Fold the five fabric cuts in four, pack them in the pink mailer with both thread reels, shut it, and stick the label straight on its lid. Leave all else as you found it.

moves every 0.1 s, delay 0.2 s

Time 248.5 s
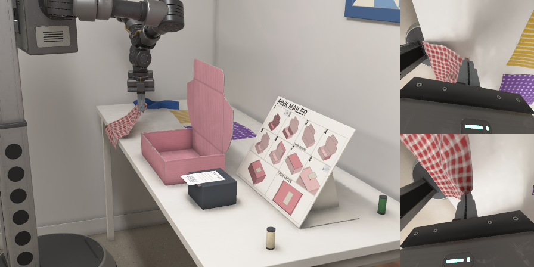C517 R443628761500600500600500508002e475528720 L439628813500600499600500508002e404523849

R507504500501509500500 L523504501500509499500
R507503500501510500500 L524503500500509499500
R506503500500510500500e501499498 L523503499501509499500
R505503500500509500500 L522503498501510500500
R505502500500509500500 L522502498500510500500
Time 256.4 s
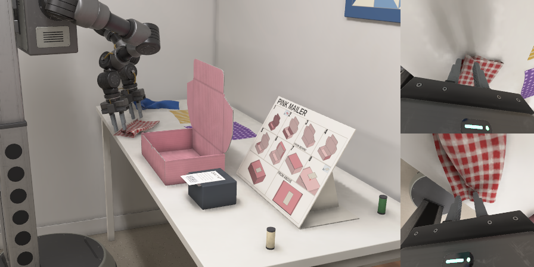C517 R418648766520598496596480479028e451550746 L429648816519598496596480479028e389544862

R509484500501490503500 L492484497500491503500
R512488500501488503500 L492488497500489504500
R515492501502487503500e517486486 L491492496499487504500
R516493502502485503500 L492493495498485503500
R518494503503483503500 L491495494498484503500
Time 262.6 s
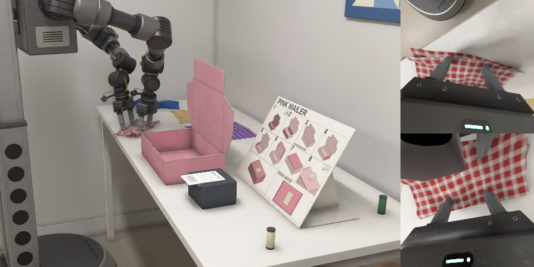C517 R441655784484599506536500593073e463545735 L422655791517598494535500594073e390562848

hold
R500503500500500500460 L500503500499500500460
R500503500500500500490 L500503500499500500490
R500503500500500500490 L500503500499500500490
R500503500500500500490 L500503500500500500490
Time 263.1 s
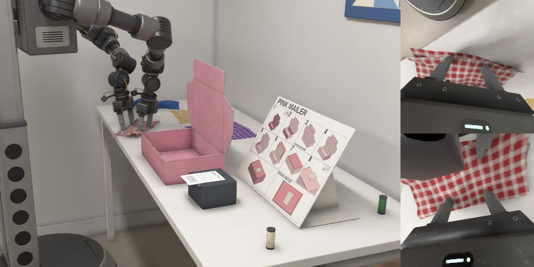C517 R441655784484598506536500593069e463545735 L422655791517598494535500594073e390562849

R500503499500500500490 L500503500500500501490
R500503499500500500490 L500503500499500501490
R500503499500500500490 L500503500499500500490
R500503500500500500490 L500503500499500500490
R500503500500500500490 L499503499500500500490
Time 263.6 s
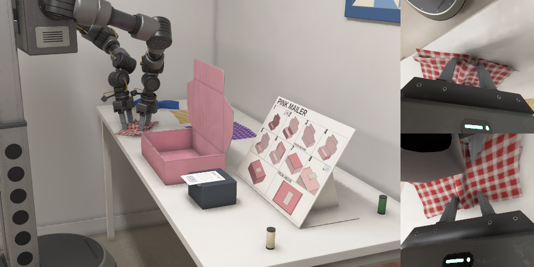C517 R441655784484599506536500593041e463545735 L423655791517598494535500594042e390562849

R500503500500500501490 L499503500500500501490
R500503499500500501490 L499503499499501501490
R500503499500500500490 L500503500499500501490
R500503499500500500490 L500503500499500500490
R500503500500500500492 L500503500500500500490
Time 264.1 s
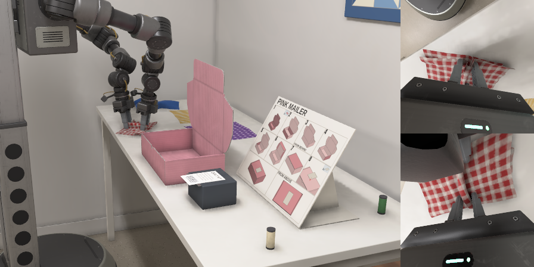C517 R441655784484598506536500593017e463545735 L422655791516598494536500593019e390562849

R500503499500500500494 L499503499500500500494
L500503499500500500495
hold
hold
hold
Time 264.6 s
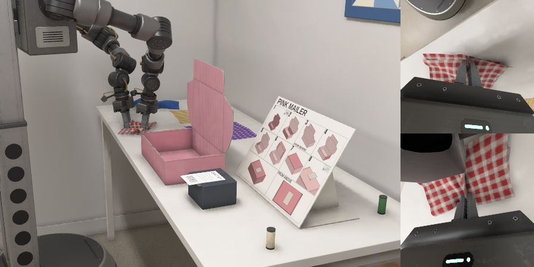C517 R441655784484598507536500593004e463545735 L423655791517598494536499593007e390562848

hold
R500504499
hold
R500503499
hold
hold
hold
hold
hold
R500504499
hold
hold
R500503499
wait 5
R500504499
hold
hold
R500503499 L500504500
hold
L499503500
hold
R500504499
hold
R500503499
hold
L500504500499500501500
hold
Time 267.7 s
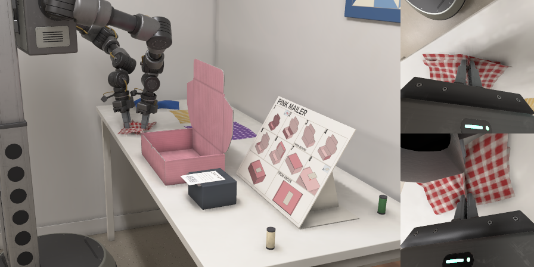C517 R441655784484599507536500593004e463545735 L423655791517598494536499593007e390562849

L500503500
R500504499
hold
hold
R500503499
hold
hold
hold
R500504499
hold
hold
R500503499
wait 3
R500504499
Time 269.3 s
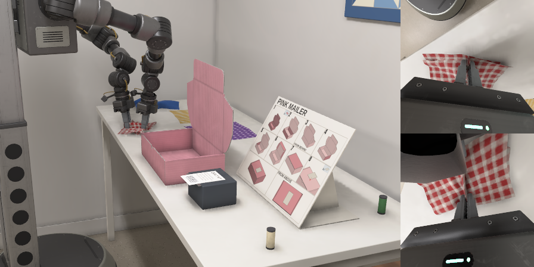C517 R441655784484599507536500593004e463545734 L423655791516598494536500593007e390562849

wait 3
R500500499499499501500 L500500500
R500496499 L499496500500499500500
R500490500 L500490500
R500485500500499500500 L500485500
R500482500 L500482500
R500483500 L500483500
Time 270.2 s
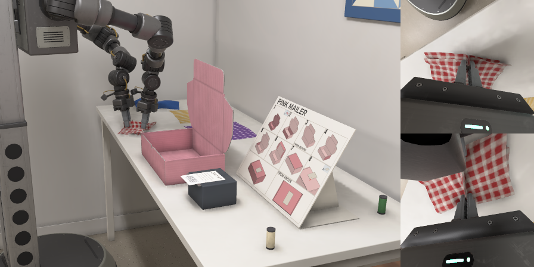C517 R441650784483598506535500594003e464542734 L422650791517598494535500594007e391560849

R501486500 L500487500
R501490500 L500490500
R500495500 L500494500
hold
hold
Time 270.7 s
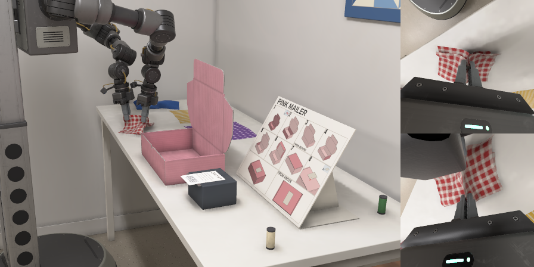C517 R441645784483598506535500594003e466538734 L423645791517598494535500594007e392557850

hold
hold
R500500499
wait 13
R500495500500501500500 L500495499
R501489500 L501490499500501501500
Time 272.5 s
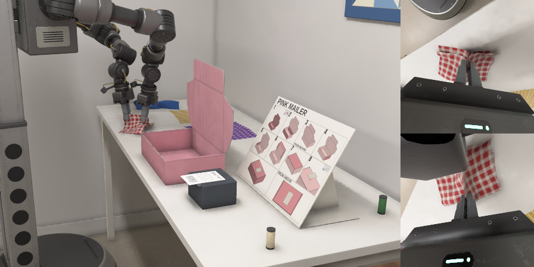C517 R441645784483598506535501594003e466538733 L422645791516598494535500594007e392557850

R502483500 L502484499
R501482499 L502482499
R501483499 L501483499501500500500
R501486499 L501486499
R500492499 L500492499
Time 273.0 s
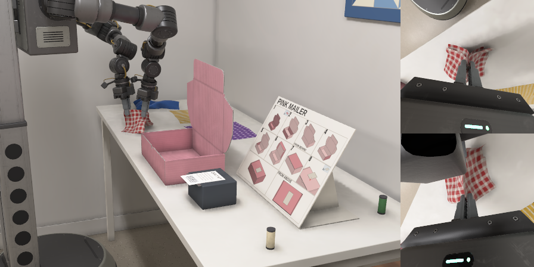C517 R441638784483598506536500593003e468533732 L423638790516599494536500593007e395552850

hold
hold
L500500500
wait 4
R500499500
R501498500500499499500 L500498500
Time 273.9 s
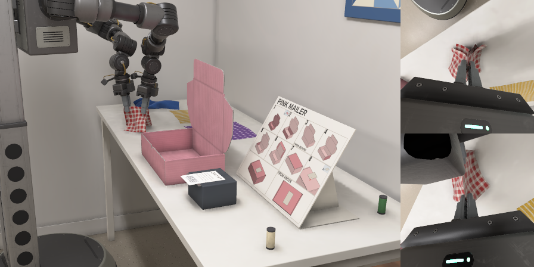C517 R441636784483598506536501593003e469532732 L423636790516599494536500593007e395551850

R501495500 L501494500499499500500e502493502
R501490499e502489499 L501489499e507484501
R502485498501501500500e504486497 L502485499500500499500e511476500
R503480496 L503480497e511477498
R505477494500501500500 L505477496500501500500e510478497
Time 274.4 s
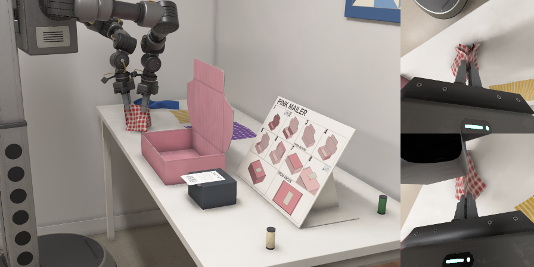C517 R442632783484599506535500594003e470528731 L424632790516598494535500594007e398546850

R506476493500502500500 L506476494500502501500e512474495
R507477493500502500500 L508477494500502500500e514469492
R508479491500502500500 L508479492500502500500
R510481488500502500500 L510480490500502500500
R510482487500502500500 L511482488500503500500
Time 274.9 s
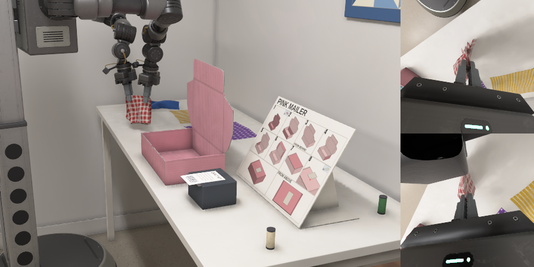C517 R445621780485599507538499593003e473519726 L427621787516598493537500593007e404533848

R512482485500503500500 L513482486500503500500
R513483482 L514483484500503500500e512480484
R514484480499503500500 L515484482500503500500e514474479
R515486478499503500500 L516486480500503500500e513478478
R517487477500503500500 L517487479500503500500e511485479
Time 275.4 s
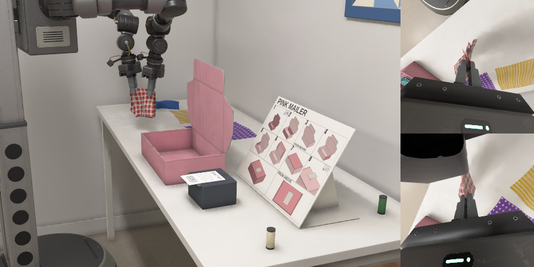C517 R452611771485599508543499590003e478512716 L434612779516598493543500591007e409524840

R518490476500503501500 L519489478500503500500
R518491476500503501500 L519491478500503500500
R515494478500503500500 L516493480500503500500
R512496482 L513495484
R508498488500501500500 L508497489500501500500
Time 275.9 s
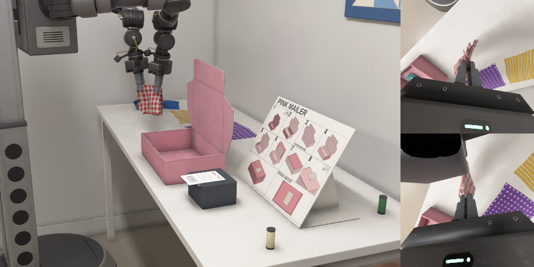C517 R460607760485598509547499588003e481508702 L442607769515598492547500588007e414519829

R505498493499501500500 L505499494
hold
L501500500
R500500500
hold
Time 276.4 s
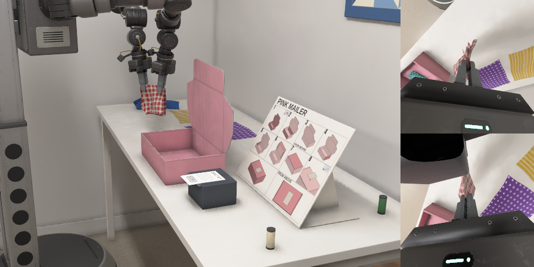C517 R462606757485599508548500588003e482508698 L445606766515599492547500588007e415519826

hold
R500500500
B500500493
B500500482
B500500469
L501500498500501500500 B500500458
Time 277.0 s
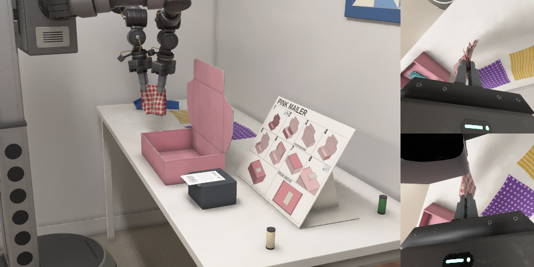C517 R463607753486599508551500586003e481508695 L446606763515598491550500586007e418519824

R501500497 L501500497 B500500448
B500500440
B500500432
B500500427
R499499499 B500500423
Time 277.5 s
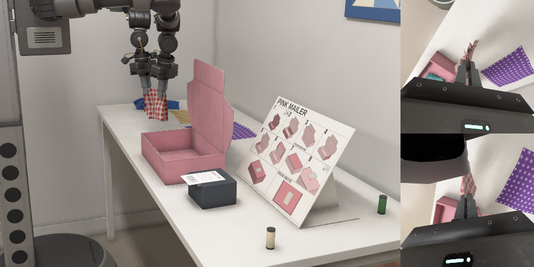C517 R464607729487599511566500575003e470508667 L450607742513598488567500575007e434519807

L499499499 B500500423
B500500423
B500500426
B500500430
B500500436
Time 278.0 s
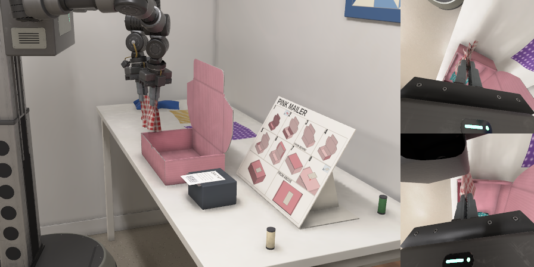C517 R458606693491599515585500553003e446508633 L448606710509598485585500553007e451519777

R500500501 B500500446
B500500454
B500500466
R500500502 L500500502 B500500476
B500500489
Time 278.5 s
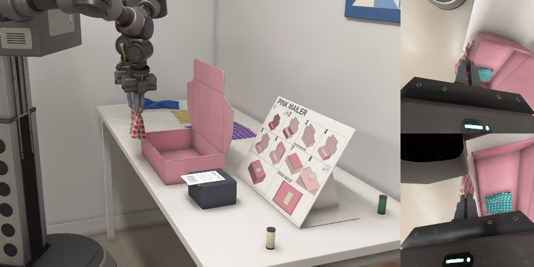C517 R448607671494599516594500535003e424508615 L441606690506598484594500535007e458518755

R501500502 L501500503
L501500502
hold
hold
hold
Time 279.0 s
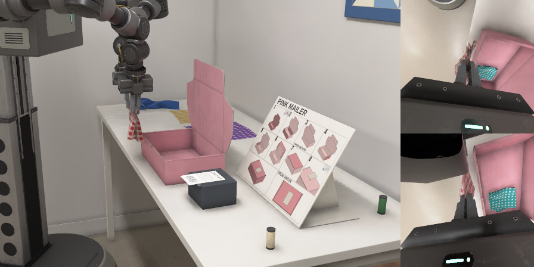C517 R447607670494599516594500533003e422508613 L441606688506598483594500533007e458519753

hold
hold
hold
hold
hold
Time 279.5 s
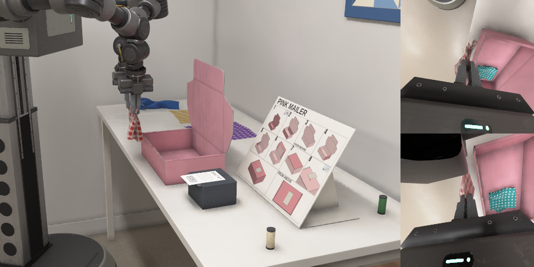C517 R447607670494599516594500533003e422508613 L441606688506598483594500533007e458519753

hold
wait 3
R500501500 L500502500
R500503499 L500504500
R500505499 L500505499
R501507499 L501507498
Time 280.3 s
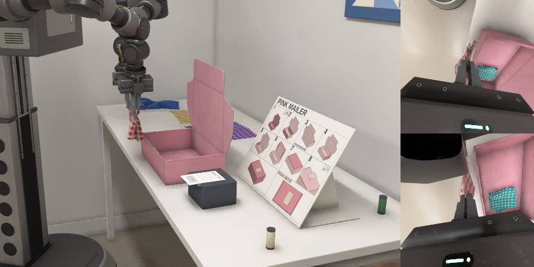C517 R447607670494599516594500533003e422508613 L441607688506598484594500533007e458519753

R501508499 L501508498
R501510498500501500500 L501510498
R501512497 L501511498
R501513497 L501513498
R501514497 L501514497
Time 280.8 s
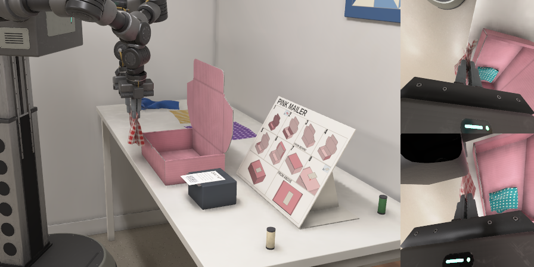C517 R447612669494599516595500533003e423512613 L441612687506598483594500533007e457522752

R501515498 L501514497
R501515497 L501515497
R502514498 L502515498
R502514498 L502514499
R502513499 L502512500
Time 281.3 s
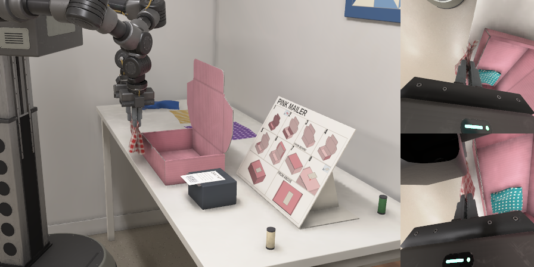C517 R448620667494599516595500533003e423517614 L442620686506598484594500533007e456528750

R503511500 L503511500
R506509502 L506509502
R510507504 L510508504
R514506505 L515506506
R518506507 L518506506
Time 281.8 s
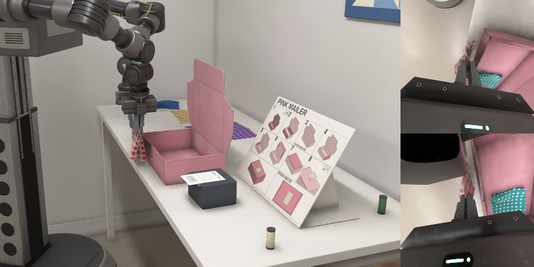C517 R451624668495599516595500533003e424521616 L444624686506598484594500533007e456532751

R519506507 L519505507e503499505
R520506507 L519506507
R518506506 L518506506
R516507506 L516508506
R514509505501500499500 L514509506500501499500
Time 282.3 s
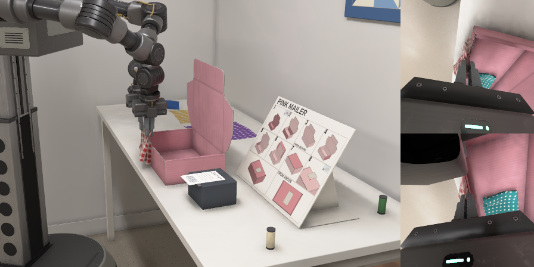C517 R460627671494599516595500533003e428524624 L453627689505598484594500533007e458532755

R513511505 L513510505
R513512504 L513511505501500499500
R512512504500500499500 L513512504
R512512504500500498500 L512513504500500498500
R512513505 L512513505500500498500
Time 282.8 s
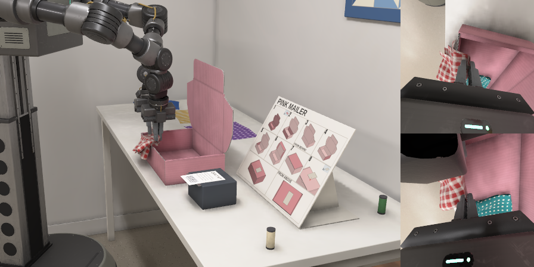C517 R467633673495598517595499533003e430528630 L460633692506599484595499533007e458535756

R513512504500500498500 L512512505500500498500
R513512505501500498500 L513512504
R513512504 L512512505501500498500
R513512504500500498500 L513512505
R513511505500500498500 L513511504501500498500
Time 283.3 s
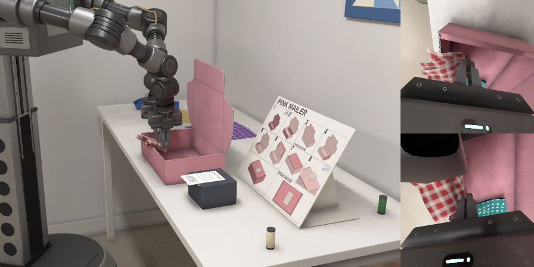C517 R474640676498598518594496533003e432534636 L467640694510598485595496532007e457539757

R513510505501500498500 L513511505500500498500
R513511505501501498500 L513511505500500498500
R513511504501501497500 L513510505501500497500
R513510505500500497500 L513509504
R512509504500500497500 L512508504501500498500
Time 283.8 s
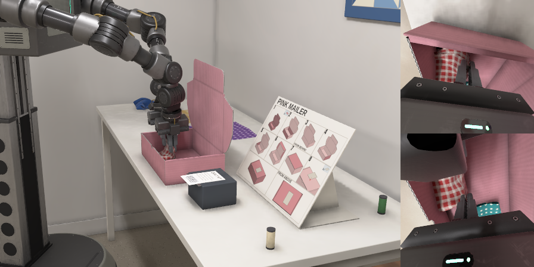C517 R480645678502598519594492532003e433539643 L474645696513598486594492532007e455542756

R512507504 L512507505501500498500e498502497
R511506504501500498500 L511506504500500497500e499501497
R510505504501500498500 L510505503
R509504503501500498500 L508505503501500498500
R508503502500500498500 L507504503501500498500
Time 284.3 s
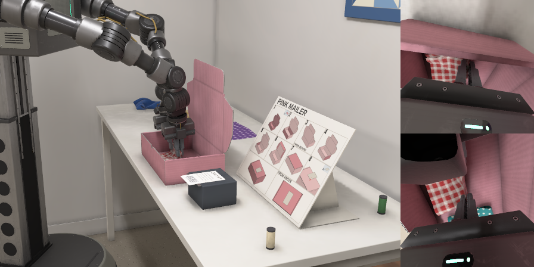C517 R485649680504598520594489532003e433544650 L479648698516598487594489532007e454544755

R507503502500500498500 L506503502
R505503502 L506502503
R504502502501500499500 L504502502500499499500
R503501501 L503501502
R502501500500500499500 L502500501501500499500
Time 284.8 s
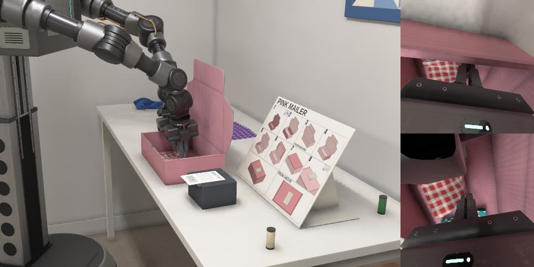C517 R488650681507598521594487532003e433546654 L482650699518598488594487532007e454545755

L501500500
R500500500
hold
hold
R500499500500500500521 L500499500500500500517
hold
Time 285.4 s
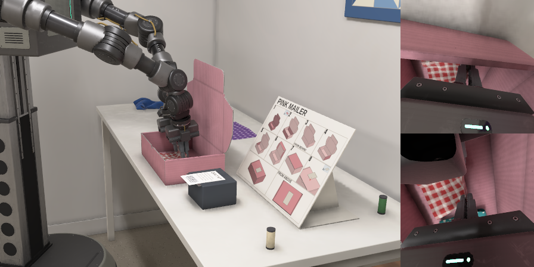C517 R489650681508597521594486532003e432547655 L483650700519598489594486532007e453545754

hold
L500500500
hold
hold
hold
hold
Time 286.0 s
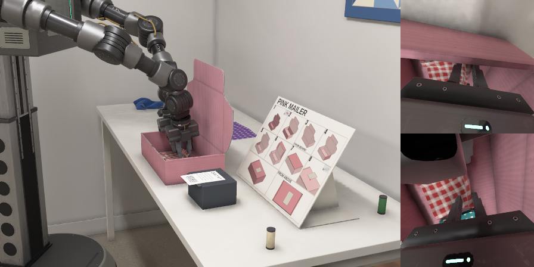C517 R489650681508597521594486532024e432546654 L483650699519598489594486532024e453545754

R500500500
R501500500500500499500 L501500501
R502500501501500498500 L502500501500500498500
R505500502501500497500 L505500502501500496500
R507500503502500495500 L507500503501500495500
R508500503502500494500 L508500503502500494500
R509501502502500493500 L509500504502500493500
R508500502502500494500 L507499502502500494500
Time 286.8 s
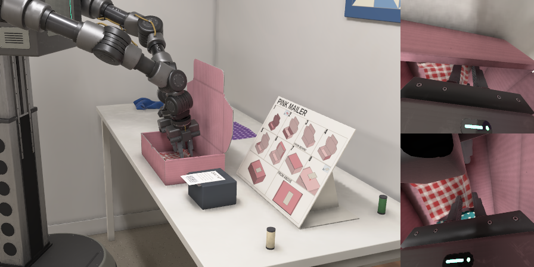C517 R491650682513597523593480532024e432547652 L485650700524597490593480532024e453545754

R505498501502501496500 L505498503501500496500
R501490500501500498500 L501490501501500498500
R499481499e503481484 L498482501
R498475497e503476481 L496475500
R495475497e502478481 L494475501
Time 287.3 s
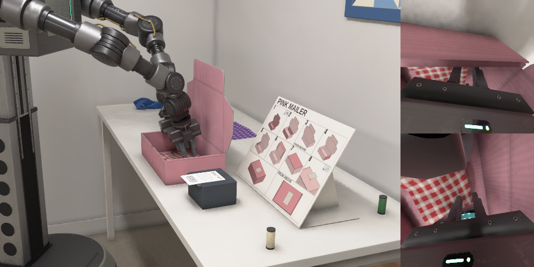C517 R494647682520595525591473531024e432544646 L487647701531595492591473531024e454543754

R494477496e500480481 L493477500
R493479496e500481483 L492480500
R492482496500501501500 L491483500500500501500
R490483496499501502500 L490483500500501502500
R488484496499501502500 L487484499500501502500
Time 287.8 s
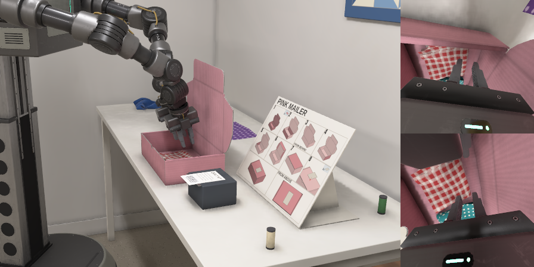C517 R491637681520595525591473531024e432534637 L484637702531595492591473531024e458535757

R486484494498502502500 L486484499500501503500
R484484494498502503500 L484485499500501503500
R482485494498502504500 L483485498500502504500
R481486494498502504500 L481485498500502504500
R479487493498502504500 L480487498500502505500
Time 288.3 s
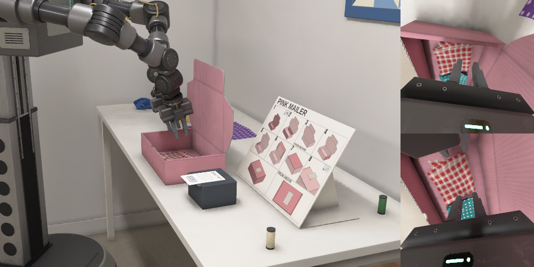C517 R485629678517596522593477529024e431527631 L477629701527596491593477530024e460529759

R478488493498502504500 L479488498500502505500
R478489493497502504500 L478489498500502505500
R480491494497502504500 L480491498500502505500
R481493495498502504500 L482493498500502505500
R484495496498502504500 L485495499500501504500
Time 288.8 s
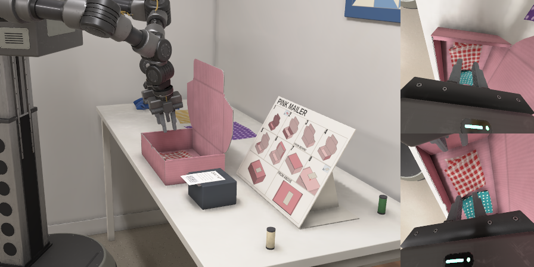C517 R474622675512598517595484527024e429521625 L467622700519598490595484526024e461526760

R488496496499502503500 L488496499500501503500
R492497497499501502500 L492498499
R494499498 L495499499500501501500
L497499500
hold
